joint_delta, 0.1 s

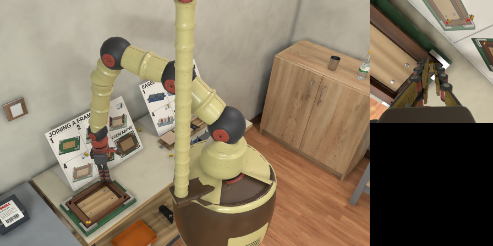R joints -42 52 19 96 0 14 -23, 433 365 54, 0 0 -100, 91 -42 0, 10. Torso joints 421. Base. Camera -712 530 1299, 69 -34 -64, -42 -91 3

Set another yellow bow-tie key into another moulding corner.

R500505501496501498499491 B500500500
